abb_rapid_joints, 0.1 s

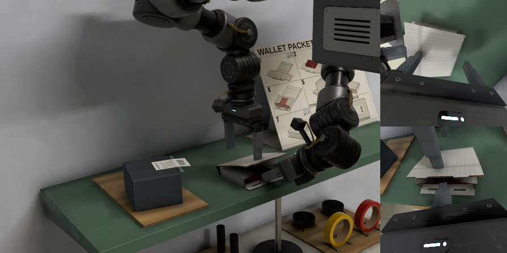R joints 56 -12 -138 97 -5 -99 135, 355 78 17, 82 20 -53, 23 -97 0, 0. L joints 81 10 -114 97 -66 -10 86, 440 83 63, -3 0 -100, 100 -2 -3, 100. Torso joints 813. Camera -484 818 505, 81 -51 -30, -55 -84 -5
T_ROB_R: MoveAbsJ [55.5,-11.8,-137.6,97.3,-4.9,-98.9,135.0], vmax, fine, tool0;
T_ROB_R: g_MoveTo 0.0;
T_ROB_L: MoveAbsJ [80.9,9.5,-113.9,97.1,-65.9,-10.4,86.1], vmax, fine, tool0;
T_ROB_L: g_MoveTo 100.2;
Set_torso [812.6];

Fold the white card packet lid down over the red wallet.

T_ROB_R: MoveAbsJ [55.4,-11.1,-136.8,97.1,-5.0,-97.6,134.3], vmax, fine, tool0;
T_ROB_R: g_MoveTo 0.1;
T_ROB_L: MoveAbsJ [79.5,8.6,-114.3,89.2,-64.8,-4.8,79.8], vmax, fine, tool0;
T_ROB_L: g_MoveTo 100.4;
Set_torso [811.0];
